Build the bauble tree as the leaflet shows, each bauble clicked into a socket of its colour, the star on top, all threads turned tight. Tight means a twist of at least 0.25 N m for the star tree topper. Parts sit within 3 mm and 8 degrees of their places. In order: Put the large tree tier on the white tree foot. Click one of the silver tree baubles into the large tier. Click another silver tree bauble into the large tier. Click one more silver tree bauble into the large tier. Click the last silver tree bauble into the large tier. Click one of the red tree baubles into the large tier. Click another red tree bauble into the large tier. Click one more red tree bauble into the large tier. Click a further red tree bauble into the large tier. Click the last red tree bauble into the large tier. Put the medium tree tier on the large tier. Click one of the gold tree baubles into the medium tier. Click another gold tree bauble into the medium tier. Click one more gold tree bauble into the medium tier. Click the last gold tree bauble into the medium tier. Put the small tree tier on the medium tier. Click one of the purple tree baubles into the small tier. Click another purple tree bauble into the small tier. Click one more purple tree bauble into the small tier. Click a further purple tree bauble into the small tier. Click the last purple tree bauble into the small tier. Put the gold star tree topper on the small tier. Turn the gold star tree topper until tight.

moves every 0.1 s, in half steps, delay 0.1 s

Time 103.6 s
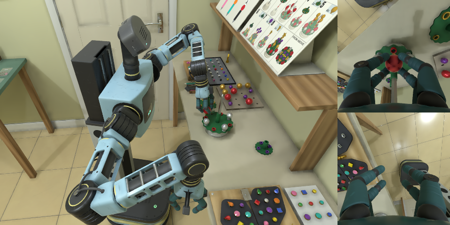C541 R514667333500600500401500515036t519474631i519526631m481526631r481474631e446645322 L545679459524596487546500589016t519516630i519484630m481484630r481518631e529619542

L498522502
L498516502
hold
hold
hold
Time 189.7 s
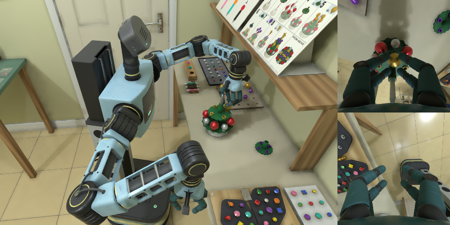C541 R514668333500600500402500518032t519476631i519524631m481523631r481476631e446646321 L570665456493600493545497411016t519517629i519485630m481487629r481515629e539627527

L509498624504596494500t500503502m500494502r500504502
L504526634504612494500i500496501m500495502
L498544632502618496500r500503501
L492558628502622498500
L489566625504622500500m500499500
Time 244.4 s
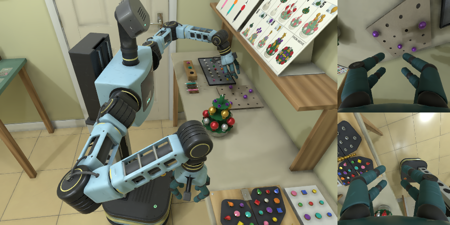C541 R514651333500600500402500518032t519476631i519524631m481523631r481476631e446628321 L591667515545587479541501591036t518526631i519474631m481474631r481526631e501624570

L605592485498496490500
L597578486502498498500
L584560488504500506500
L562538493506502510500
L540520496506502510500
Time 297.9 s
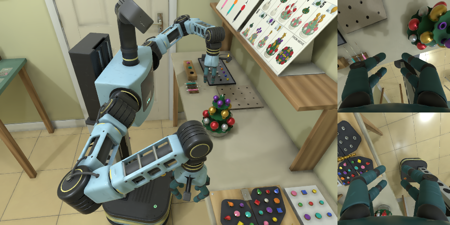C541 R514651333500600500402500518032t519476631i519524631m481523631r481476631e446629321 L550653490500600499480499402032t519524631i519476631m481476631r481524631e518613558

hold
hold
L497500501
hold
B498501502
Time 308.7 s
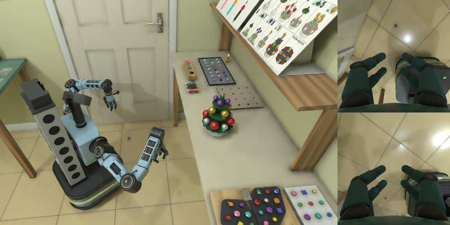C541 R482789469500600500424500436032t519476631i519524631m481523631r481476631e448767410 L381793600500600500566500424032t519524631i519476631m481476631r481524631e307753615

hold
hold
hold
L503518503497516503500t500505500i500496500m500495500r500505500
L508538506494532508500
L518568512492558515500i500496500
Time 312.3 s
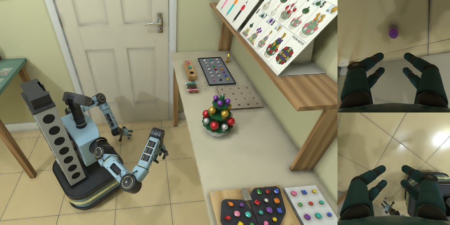C541 R482790469500600500424500436032t519476631i519524631m481523631r481476631e448768410 L403880614529570566408500540041t519529631i519472631m481471631r481529631e353781610

L501522498500486500500
L501546498500476500500
L501560496500472500500
L501558496499478498500
L501544496499486498500
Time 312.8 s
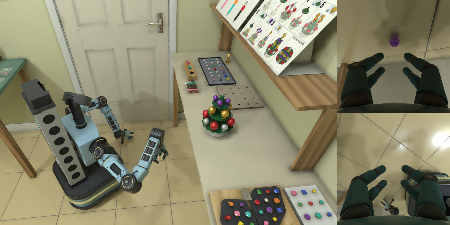C541 R482790469500600500424500436032t519476631i519524631m481523631r481476631e448768410 L403886614522570568405499531041t519529631i519472631m481471631r481529631e356786607

L499532498
L499518498
hold
hold
hold
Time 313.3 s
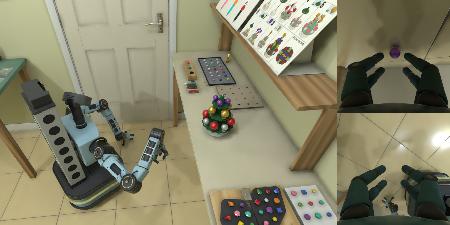C541 R482790469500600500424500436032t519476631i519524631m481523631r481476631e448768410 L403892614518570569403500525041t519529631i519472631m481471631r481529631e358792604

hold
hold
hold
L498502499
L495506497
L495510497
L496510499
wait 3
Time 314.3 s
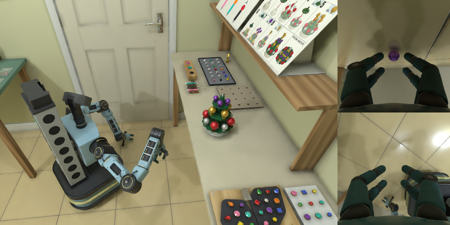C541 R482790469500600500424500436032t519476631i519524631m481523631r481476631e448768410 L402894614518570569403500525041t519529631i519472631m481471631r481529631e358793603

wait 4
L500500500t500488500i500512500m500511500r500488500
L500502500m500512500
Lt500487500i500512500m500512500r500488500
Lt500494500i500506500r500495500
Lt500500499i500500499m500505500r500495500
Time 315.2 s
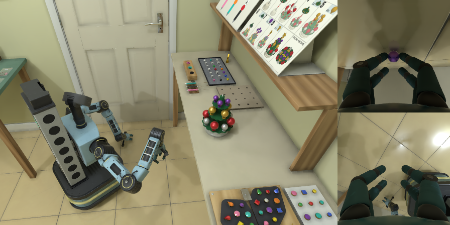C541 R482790469500600500424500436032t519476631i519524631m481523631r481476631e448768410 L402894613518570569403500525021t519518632i519481632m481482631r481518631e358793603

L500498500t500497499i500503499m500501500r500499500
Lt500492498i500511497m500506498r500493498
Lt500488496i500517494m500512495r500488495
Lt500486495i500522492m500516493r500484493
L500498500
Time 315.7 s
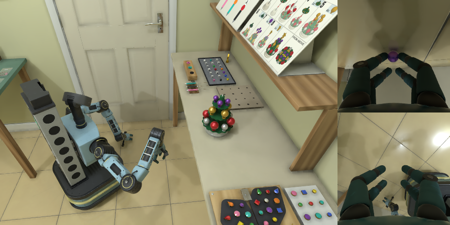C541 R482790469500600500424500436032t519476631i519524631m481523631r481476631e448768410 L402894613518570569403500525019t519516631i519481632m481491628r481509629e358793603

L500486500t500487495i500522491
L500470500m500507497
L499442498498498501500
L497416497494496502500
L494390493487490504500
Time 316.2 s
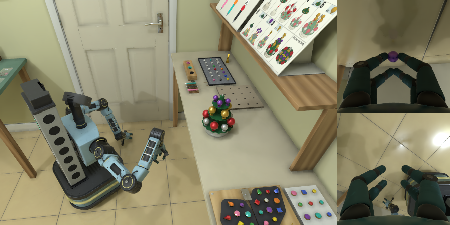C541 R482790469500600500424500436032t519476631i519524631m481523631r481476631e448768410 L402889613518570569403500525019t519516631i519481632m481494627r481506627e357790605

L490372488480484504500
L485362484474480505500
L482358480468476505500e436410537
L477358477466476505500
L476358476462474505500
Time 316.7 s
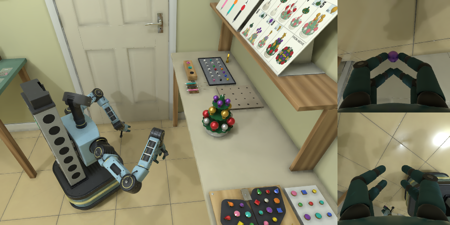C541 R482790469500600500423500436032t519476631i519524631m481523631r481476631e448768410 L399863610509581558401500514019t519516631i519481632m481494627r481506627e349772614

L473360472461472503500
L471360471459470501500
L468362469456470500500
L468362468456470498500
L465362466455468496500
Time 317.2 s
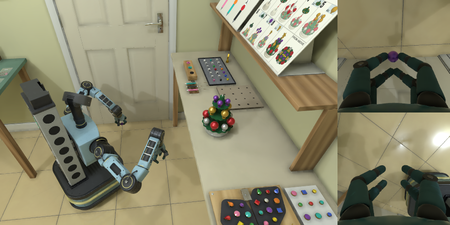C541 R482790469500600500424500436032t519476631i519524631m481523631r481476631e448767410 L394838605500593538400501497019t519516631i519481632m481494627r481506627e332758618

L463364465455468496500
L460366462452468493500
L460368462452468491500
L457370460453466488500
L458376462455468488500
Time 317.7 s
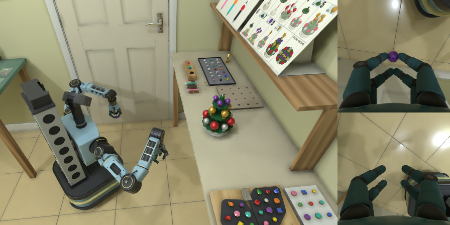C541 R482790469500600500424500436032t519476631i519524631m481523631r481476631e448767410 L386809596500600504404501473019t519516631i519481632m481494627r481506627e314753616

L463392465461472488500
L471414471468478490500
L481446483479486493500
hold
hold
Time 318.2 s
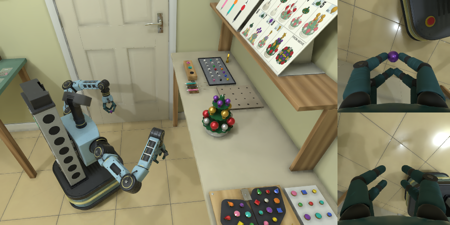C541 R482790469500600500424500436032t519476631i519524631m481523631r481476631e448767410 L380791590509598484409501458019t519516631i519481632m481494627r481506627e302753613

hold
L499498498498500501500
hold
hold
hold
hold
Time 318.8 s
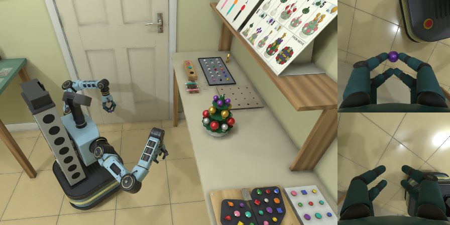C541 R482790470500600500424500436032t519476631i519524631m481523631r481476631e448767410 L380790589509598481410500457019t519516631i519481632m481494627r481506627e302753613

R499496498 L498496501e497490497
R499490498e500492500 L498490501e497484497
R499482498e500484500 L498482501e499476498
R500472500e500472500 L500474500e500472500
R500464500e500464500 L500466500e500464500
R498456501e500456500 L500456500e500456500
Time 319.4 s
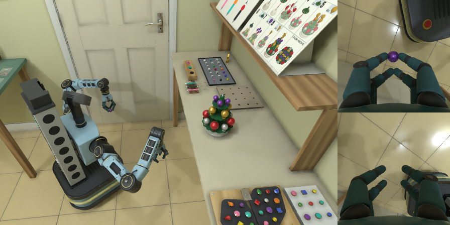C541 R482787469500600500423500436032t519476631i519524631m481523631r481476631e448765410 L380788590509598481410500457019t519516631i519481632m481494627r481506627e301750613

R498448501e501450502 L500448500e500450500
R498440501e502444501 L500440500e502446499
R500438500e503446503 L498438501e502446499
R500442500e502448501 L498442501e502448499
R500444500e502448501 L498444499e502450501
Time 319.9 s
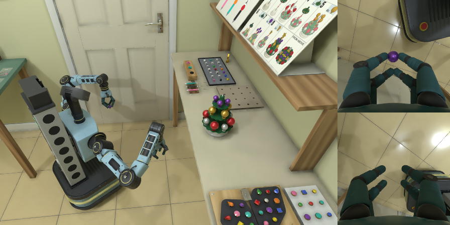C541 R482777469500600500424500436032t519476631i519524631m481523631r481476631e449756410 L380777590509598481410500457019t519516631i519481632m481494627r481506627e301741613

R498442499e500444500 L499444498e502446501
R498442499e500442500 L499442498e501444502
R498440499e500440500 L500440500e500440500
R500444500e500442500 L498442501e500442500
R500440500e501440502 L498440501e500440500
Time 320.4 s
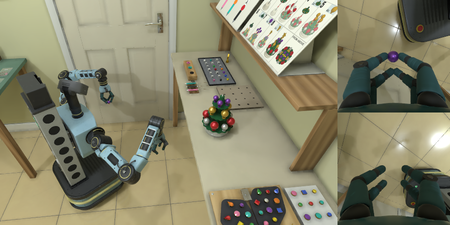C541 R482765469500600500424500436032t519476631i519524631m481523631r481476631e449744410 L380766590509598481410500457019t519516631i519481632m481494627r481506627e302730613

R500438500e501440502 L498440499e500440500
R498436501e501438502 L499438498e500438500
R498440501e500440500 L499442498e500440500
R498440499e500440500 L500440500e500442500
R499442498e500444500 L498442501e500444500
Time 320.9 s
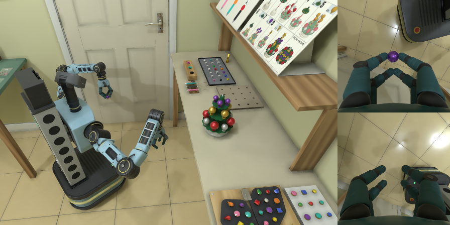C541 R482753469500600500424500436032t519476631i519524631m481523631r481476631e449732410 L380754590509598481410500457019t519516631i519481632m481494627r481506627e301718613

R499444498e500444500 L498444501e500446500
R500446500e500446500 L498446501e500446500
R498446501e500446500 L498446499e500446500
R498446501e500446500 L499446498e500446500
R498448501e500448500 L499450498e500448500
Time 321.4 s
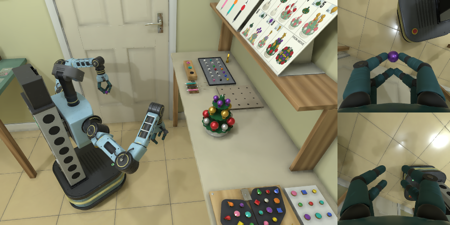C541 R483742469500600500424500436032t519476631i519524631m481523631r481476631e449721410 L380743590509598481410500457019t519516631i519481632m481494627r481506627e301707613

R498448499e500450500 L500450500e502450499
R500452500e501454502 L498452501e500454500
R499454498e501454502 L498454501e500456500
R500456500e500456500 L498456499e501456502
R498450499e500450500 L498450499e501450502
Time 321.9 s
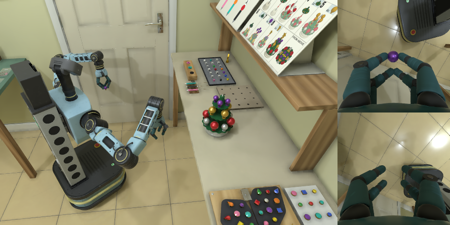C541 R483732469500600500424500436032t519476631i519524631m481523631r481476631e449711410 L380733590509598481410500457019t519516631i519481632m481494627r481506627e301697613

R498442501e500444500 L498444499e500444500
R498442501e500442500 L498442501e500442500
R498442501e500442500 L500442500e500442500
R498442501e500444500 L500442500e502444499
R498448499e500448500 L500448500e502448499
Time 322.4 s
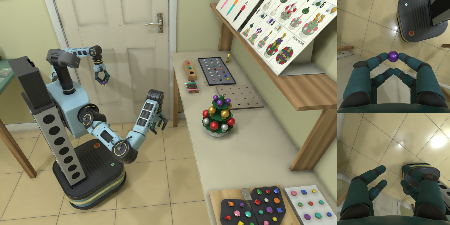C541 R483722469500600500424500436032t519476631i519524631m481523631r481476631e449701410 L380722590509598481410500457019t519516631i519481632m481494627r481506627e301686613

R498452499e500452500 L498452499e500452500
R499452498e500452500 L498452499e500452500
R500448500e501450502 L498450499e501450502
R500444500e501444502 L498446501e501446502
R498440501e500442500 L498442501e500442500
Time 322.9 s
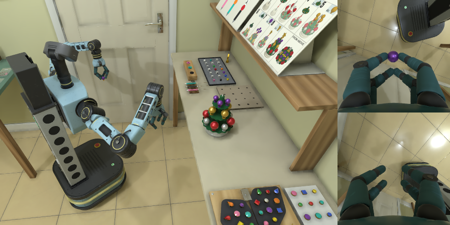C541 R483712469500600500424500436032t519476631i519524631m481523631r481476631e449691410 L380712590509598481410500457019t519516631i519481632m481494627r481506627e301676613

R498442499e500442500 L498442501e500442500
R498442499e500442500 L499440498e502442499
R498446499e500446500 L499446498e502446499
R498450501e501450502 L499450498e502450499
R498454501e501454502 L498454501e500456500
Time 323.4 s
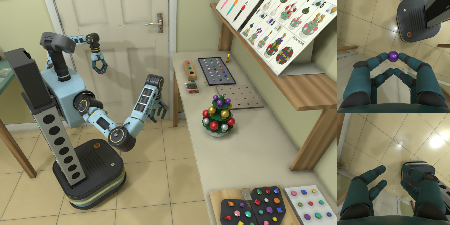C541 R483700469500600500424500436032t519476631i519524631m481523631r481476631e449679410 L380700590509598481410500457019t519516631i519481632m481494627r481506627e301664613

R498454501e501456502 L498456501e501456502
R499458498e498454499 L498460501e498454501
R499464498e497458497 L498466499t500488496i500523490e498456501
R498474499e498466499 L498474499e500466500
R498482501 L498482499e500480500
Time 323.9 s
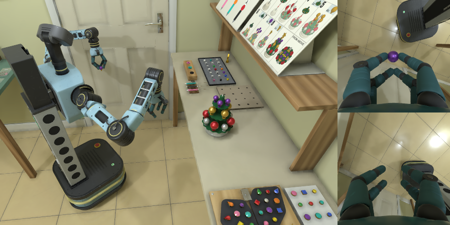C541 R483692469500600500423500436032t519476631i519524631m481523631r481476631e448670410 L380693590509598481410500457019t519516631i519481632m481494627r481506627e301655613

hold
hold
hold
hold
R498492499 L500492500
R498482499e500484500 L500482500e502482499
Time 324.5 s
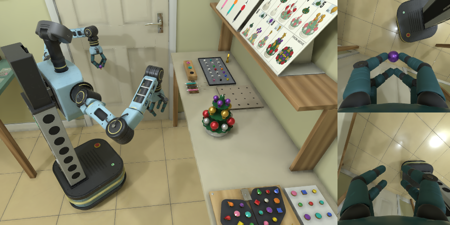C541 R483690470500600500424500436032t519476631i519524631m481523631r481476631e448668410 L380690590509598481410500457019t519516631i519481631m481494627r481506627e301653613

R498468499e500470500 L498468501e502468499
R498452499e501454502 L498452499e500456500
R498440499e503446503 L498440499e502450501
R498440501e503444503 L498440499e502446501
R500440500e502442501 L498440501e502442501
